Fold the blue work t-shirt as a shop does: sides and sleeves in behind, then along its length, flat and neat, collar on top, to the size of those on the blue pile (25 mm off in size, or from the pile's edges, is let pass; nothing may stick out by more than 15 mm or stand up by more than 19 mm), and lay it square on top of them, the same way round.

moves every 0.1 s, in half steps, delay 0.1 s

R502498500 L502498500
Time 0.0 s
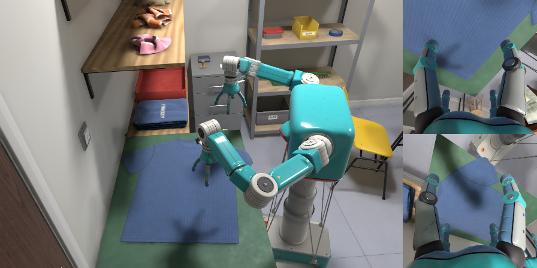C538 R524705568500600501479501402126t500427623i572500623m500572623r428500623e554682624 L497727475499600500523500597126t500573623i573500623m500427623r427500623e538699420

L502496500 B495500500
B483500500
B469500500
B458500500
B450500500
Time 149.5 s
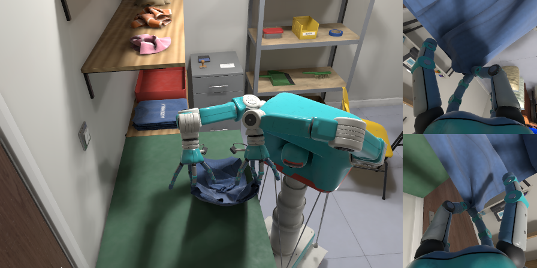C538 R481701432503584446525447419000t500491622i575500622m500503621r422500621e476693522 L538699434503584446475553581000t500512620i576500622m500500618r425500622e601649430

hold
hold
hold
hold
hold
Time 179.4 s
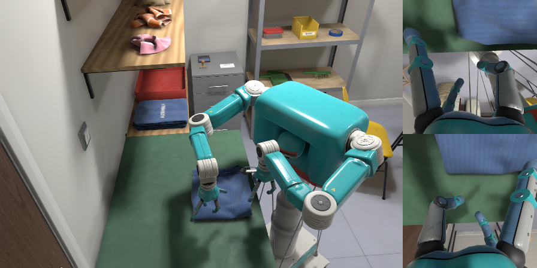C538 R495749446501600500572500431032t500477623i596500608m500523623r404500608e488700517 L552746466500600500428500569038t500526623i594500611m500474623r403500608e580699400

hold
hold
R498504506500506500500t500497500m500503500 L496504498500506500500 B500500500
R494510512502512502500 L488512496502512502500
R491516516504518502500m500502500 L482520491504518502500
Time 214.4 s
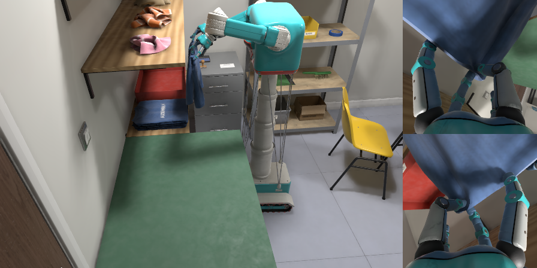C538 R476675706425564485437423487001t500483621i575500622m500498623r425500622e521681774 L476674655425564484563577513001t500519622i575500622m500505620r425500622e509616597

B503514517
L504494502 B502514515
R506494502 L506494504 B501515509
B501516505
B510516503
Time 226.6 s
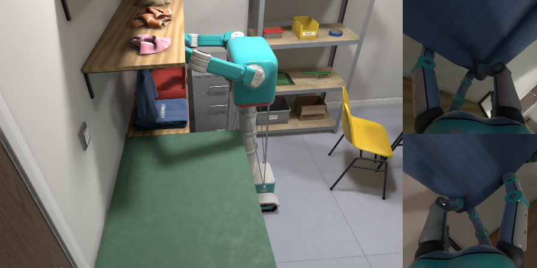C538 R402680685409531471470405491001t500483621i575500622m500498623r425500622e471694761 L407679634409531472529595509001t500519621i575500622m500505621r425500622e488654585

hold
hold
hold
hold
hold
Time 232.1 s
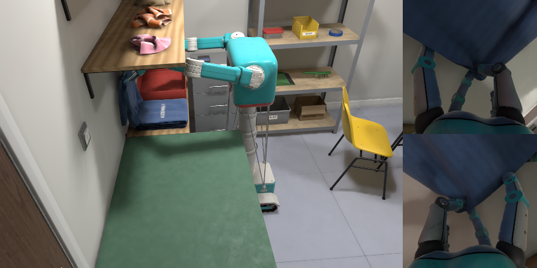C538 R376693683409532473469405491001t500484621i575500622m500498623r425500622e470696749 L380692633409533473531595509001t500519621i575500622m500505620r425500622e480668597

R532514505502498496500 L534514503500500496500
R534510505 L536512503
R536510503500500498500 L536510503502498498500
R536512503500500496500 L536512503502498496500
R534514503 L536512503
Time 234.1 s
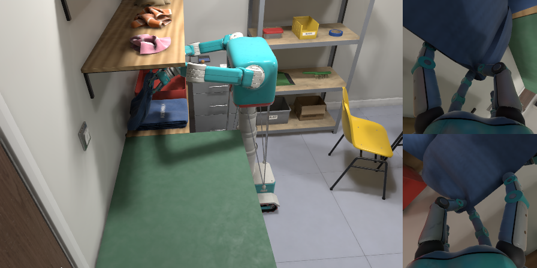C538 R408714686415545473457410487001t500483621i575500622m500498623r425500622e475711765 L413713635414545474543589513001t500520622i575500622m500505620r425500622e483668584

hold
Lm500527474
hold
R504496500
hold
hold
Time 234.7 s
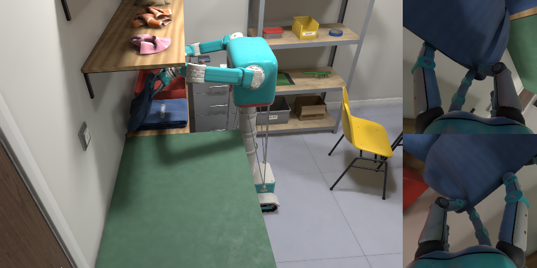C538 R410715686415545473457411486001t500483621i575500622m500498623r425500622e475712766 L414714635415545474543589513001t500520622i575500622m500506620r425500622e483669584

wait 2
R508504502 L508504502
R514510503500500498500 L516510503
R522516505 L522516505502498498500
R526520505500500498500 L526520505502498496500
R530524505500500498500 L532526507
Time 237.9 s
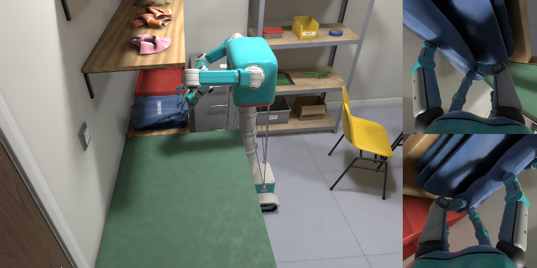C538 R450757691423559476444419483001t500483621i575500622m500498623r425500622e490738774 L454756641423558476556581518000t500520622i575500622m500506620r425500622e477683598

L502496500
hold
R504496500 L504498498t500477486
R506500502 L506500498500500498500
R508504502500500498500 L508502500
R512506502502500498500 L512504500502500498500
R514506501502500498500 L514506499502502498500
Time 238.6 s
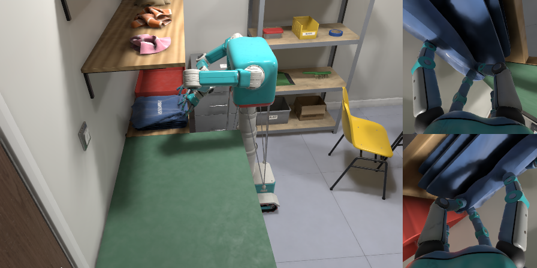C538 R451758691423559476443419483001t500483621i575500622m500498623r425500622e490738774 L455757641423559476557580518000t500521622i575500622m500507621r425500622e477684598

R516508501502500496500 L516508499500502498500
R516510501 L516510499500500496500
R516512501500500498500 L514512501502500496500
R514512501500500498500 L514510499
R514510501502500496500 L514510499500502498500
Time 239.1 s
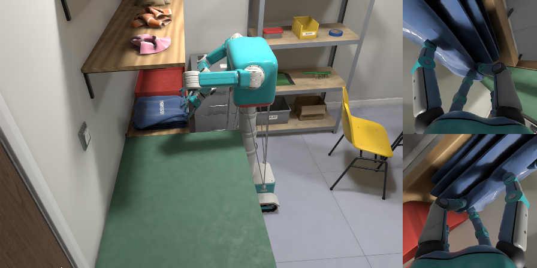C538 R454762691425561477441421482002t500483621i575500622m500498623r425500622e492740774 L459761640425562477559579519000t500521622i575500622m500507621r425500622e477686598

R512508500 L510508500500502498500
R510506498 L508506500
R508504498 L506504498500500498500
hold
hold
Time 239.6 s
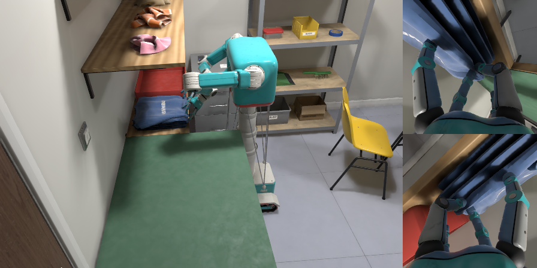C538 R457765691425563478440422482002t500483621i575500622m500498623r425500622e493742774 L460763640425563478560578518000t500521622i575500622m500507621r425500622e477688598

L504500500
hold
hold
L502498500500500500500
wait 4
Rt500516492i505500498m500478480r495500498 Lt500481490i505500498m500518484r495500498
Rt500506498i513500493m500501494r486500492 Lt500490497i514500492m500494498r489500495
Rt500498502i516500490m500519500r485500491 Lt500498500m500476503r485500491
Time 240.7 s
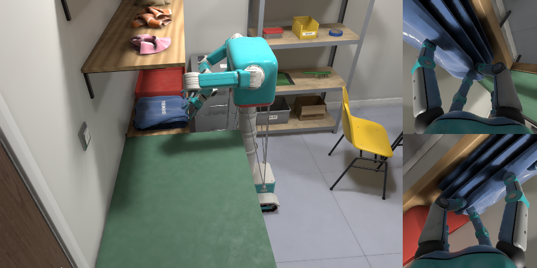C538 R457765691426563477440422482002t500483621i578500621m500499623r422500621e493742774 L461763640425563478560578518001t500521622i578500621m500507621r422500621e477688598

Rt500495502i514500491m500522500r484500489 Lt500501501i514500491m500473502
Rt500494502i511500492m500521501 Li511500492m500474501r489500492
Rt500495502m500512502r492500494 Lm500486500
Rt500495502m500504501r494500495 Lt500503501m500495501r495500496
Rm500499501r494500495 L500496500t500503501m500501501r498500498
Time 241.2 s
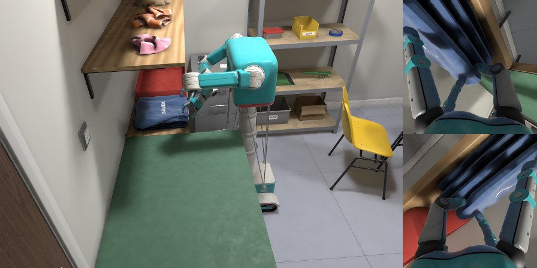C538 R457765691426563477440422482028t500481622i596500609m500523623r409500613e493742774 L461764640426563478560578518028t500519623i595500609m500478622r405500610e477688598

Rt500495502r493500494 Lt500498499m500503499
Rr493500494 Lt500501500m500501500r498500498
Rt500495502
Rr494500495 Lr497500497
Rt500495502r494500494
hold
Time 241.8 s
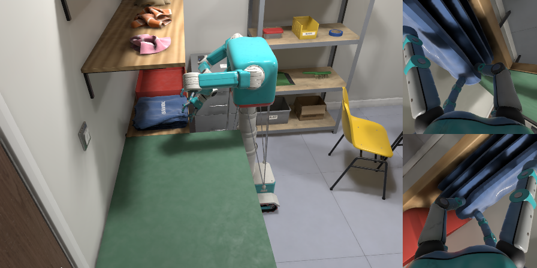C538 R457764691426563477440422482027t500480623i596500609m500521623r406500610e493742774 L461764640425563478560578518028t500520623i596500609m500479623r406500610e477688598

Rt500495502r493500494 Lt500501501r498500498
hold
Rt500494502
Rt500494501
hold
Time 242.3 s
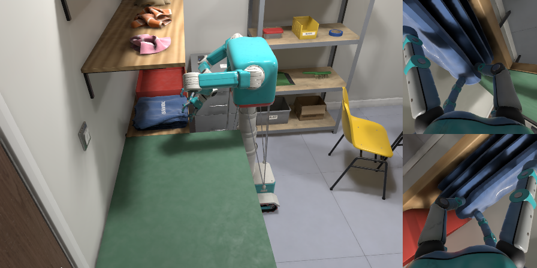C538 R457764691426563477440422482028t500479623i596500609m500521623r402500607e493742774 L461764640425563478560578518028t500520623i596500609m500479623r406500611e477688598

Lt500501500
Rr497500497
Rr498500497 L500498502
hold
Rr498500498
Rr499500499
Rt500495502r500500501
R504500502 L504496500t500502501
R512500502 L512496500
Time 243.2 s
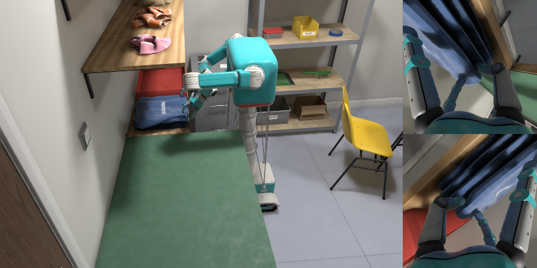C538 R457764691426563477440422482028t500479623i596500609m500521623r402500607e493742774 L461764640425563478560578518028t500520623i596500609m500479623r406500611e477688598

R522498503500502498500r501500501 L522496501
R530496501r501500501 L530494501e497488522
R534494501r501500501e504504496 L534490501500500498500t500499499e497474534
R534490503500500498500t500501500e504508494 L534488503e499470536
R530488501t500504499e504510494 L532490503500500498500t500499500e501478530
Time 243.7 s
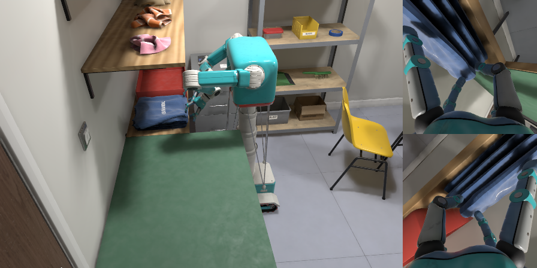C538 R462764691426563478439423482033t500475625i596500609m500521623r403500608e494743773 L466763640426563478561577518029t500522624i596500609m500479623r406500611e477686602

R526488501e502506494 L524490501e499488516
R518492501t500503499 L516492501
L508494500
hold
R502496500
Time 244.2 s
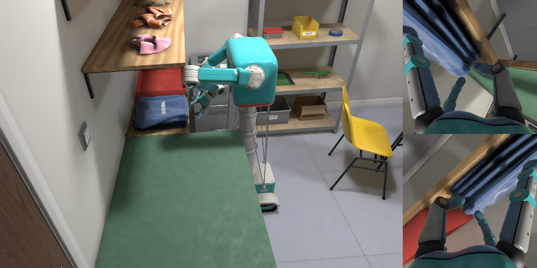C538 R468763692427564478438423482028t500479623i596500609m500521623r404500609e495745772 L472762641426564478561577518028t500521623i596500609m500479623r406500611e477683607

hold
R502488498500500498500 L500490500502500498500
R502474498502500494500 L500474500502500494500
R500458498502500492500 L498458500502500492500
R498444498504502490500 L494446498504500488500
R492434498505504486500 L486436495505502484500
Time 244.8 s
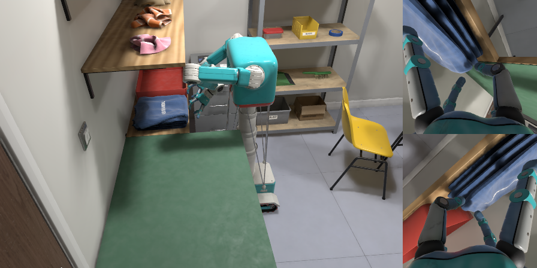C538 R468758691429567479436426481028t500479623i596500609m500521623r404500609e493743770 L472757641429567479564574519028t500521623i596500609m500479623r406500611e477678604

R482428497505506478500e457460460 L476430491505506478500
R470430501507508472500e447436470 L464430487507508474500
R456432504507508470500e447416482 L451432484507510472500
R448440506507510470500e454410496 L445442482507510472500
R446450508505510470500e462410503 L443452482507510472500
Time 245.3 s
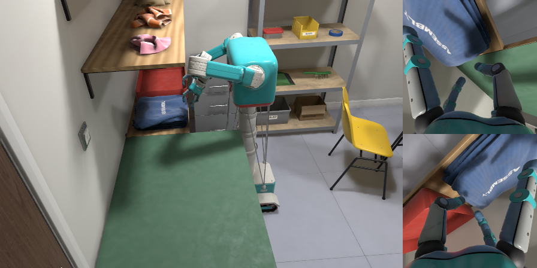C538 R461741692444581487421442482028t500479623i596500609m500521623r404500609e481729762 L464740638444582486579558519028t500521623i596500609m500479623r406500611e487660583

R446462508505512472500e470416505 L443462482505512472500
R444468508505512472500e478424505 L441468482505514472500
R444472510503512472500e484428501 L443472482505514472500
R446478510503512476500e488438498 L447480482503512474500
R452484508503510480500e490448492 L457488484503510480500
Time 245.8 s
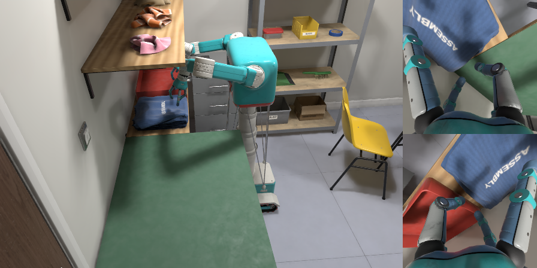C538 R445731694467594496406467489028t500479623i596500609m500521623r404500609e473707763 L448730634467594496594533512028t500521623i596500609m500479623r406500611e493657573

R462490507503506484500e494458496 L466492489503508484500
R476494505500504490500e496470496 L478494491500506490500
R490494504500502496500 L490494496
L500496500500500500500
R504498500500500500500 L502498500500500500500
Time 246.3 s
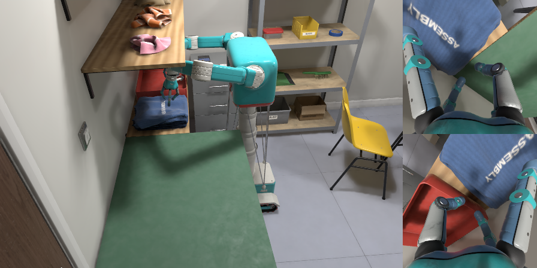C538 R436730696480598499402480495028t500479623i596500609m500521623r404500609e472697761 L440729631480598499598520506028t500521623i596500609m500479623r406500611e491661573

L502498500
hold
B503500500
B515500500
R498498500 B530500500
B541500500
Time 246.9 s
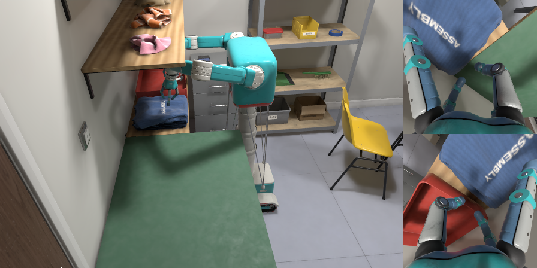C538 R435729696479598499402479495028t500479623i596500609m500521623r404500609e468697761 L438728631479598499598521506028t500521623i596500609m500479623r406500611e488661573

B545500500
B543500500
B535500500
B520500500
hold
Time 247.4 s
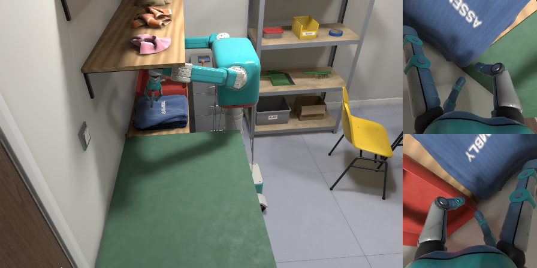C538 R411730695480598499402480495028t500479623i596500609m500521623r404500609e447697760 L414729630480598499598520506028t500521623i596500609m500479623r406500611e466661572

hold
hold
hold
hold
hold
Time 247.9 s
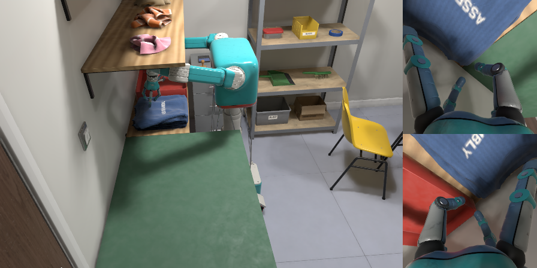C538 R409730695480598499402480495028t500479623i596500609m500521623r404500609e445697760 L413729630480598499598520506028t500521623i596500609m500479623r406500611e464661572

L504496500t500501500
R502498500 L500500498500494500500t500508500m500493500
L496502498502486498500
L496502498504478496500
L496504498504472496500
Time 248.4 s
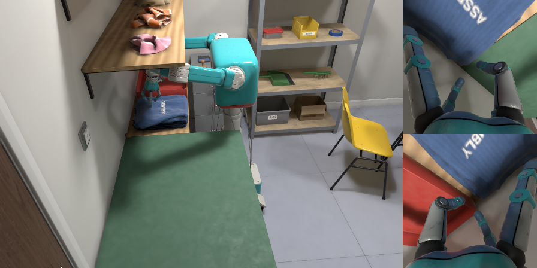C538 R410730695480598499402480495028t500479623i596500609m500521623r404500609e445697760 L412730630480598499597520511038t500526624i596500609m500475623r406500611e464661573

L494508496504468494500
L492512496504466494500
L490512496504466494500
L492512496504466496500
L494514496504464496500
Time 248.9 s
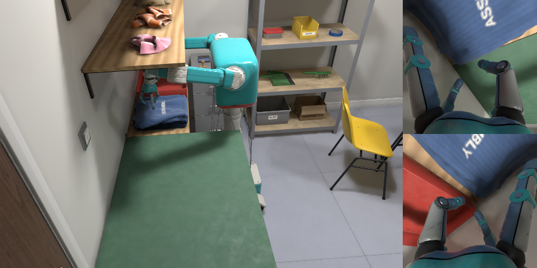C538 R410730695480598499402480495028t500479623i596500609m500521623r404500609e445697760 L410733629486599498591513540043t500528623i596500609m500472623r406500611e462663575

L492516496506464494500
L492518498506466494500
L492518498504466496500
L492518498504464496500e492508512
L492522498504464496500e491508514
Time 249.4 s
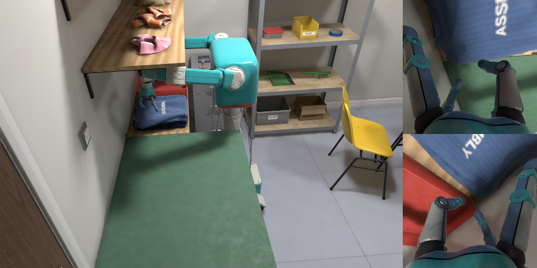C538 R410730695480598499402480495028t500479623i596500609m500521623r404500609e445697760 L408738628491600499572507569043t500528623i596500609m500472623r406500611e460667577

L492522498502466496500
L492526498500466496500
L492528498502464496500
L492530498502464496500
L494528498502468496500
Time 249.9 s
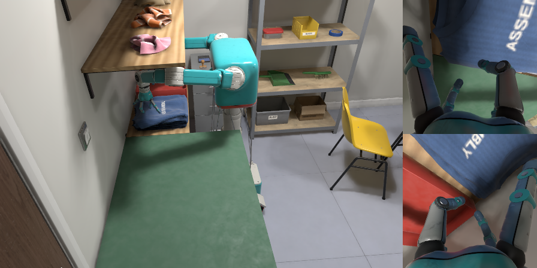C538 R410730695480598499402480495028t500479623i596500609m500521623r404500609e445697760 L405746627496600499545502589043t500528623i596500609m500472623r406500611e457671580

L496528500500472496500
L496522500500476498500
L498516500500482498500
L500506500
L500498498500498500500
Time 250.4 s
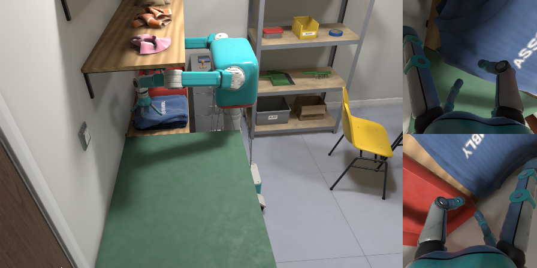C538 R410730695480598499402480495028t500479623i596500609m500521623r404500609e445697760 L403753627500600500521500598043t500528623i596500609m500472623r406500611e455675583

hold
L502496500
L502500500
L500510500
L500522500
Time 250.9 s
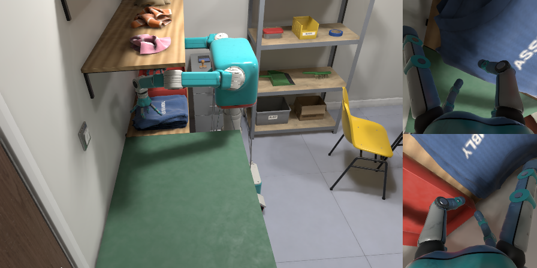C538 R410730695480598499402480495028t500479623i596500609m500521623r404500609e445697760 L403753627500600500520500598043t500528623i596500609m500472623r406500611e455676583

L500528502
L500528502
L500526500
L500524498502500502500
L500514500
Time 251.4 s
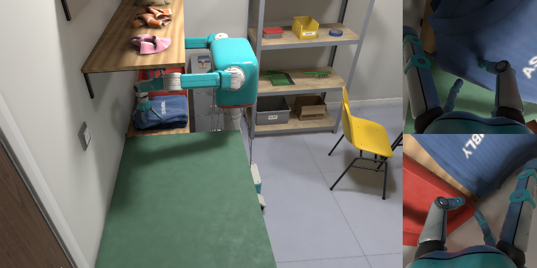C538 R410730695480598499402480495028t500479623i596500609m500521623r404500609e445697760 L402761627500600500521500598043t500528623i596500609m500472623r406500611e454681584

L500504500500500500500
hold
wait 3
L502500500
hold
L502500500
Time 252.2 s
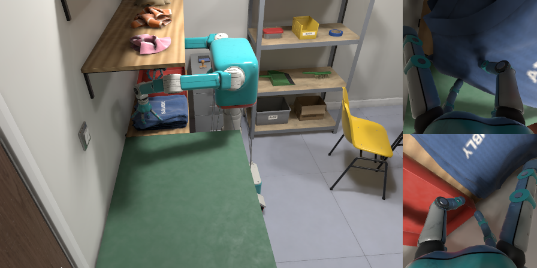C538 R410730695480598499402480495028t500479623i596500609m500521623r404500609e445697760 L402763627500600500521500598043t500528623i596500609m500472623r406500611e454682584

L502502500
Lt500500499
hold
Lt500501500
L502500500
L502502500
hold
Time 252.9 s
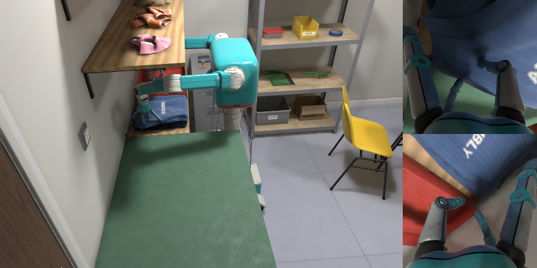C538 R410730695480598499402480495028t500479623i596500609m500521623r404500609e445697760 L402764627500600500521500598042t500528622i596500609m500472623r406500611e454682584

Lt500501501
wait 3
Lt500502501
hold
hold
L502502502
L502502504t500502501
L502502508
L500500510t500503502r497500497
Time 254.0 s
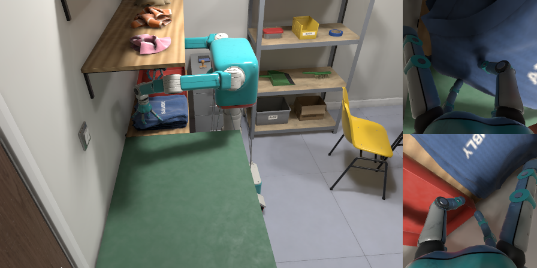C538 R410730695480598499402480495028t500479623i596500609m500521623r404500609e445697760 L402764627500600501521499598042t500527623i596500609m500472623r406500611e453683584

L500500510
L502500510r498500498
L502500510t500505502
L502500510
L502500510t500506501
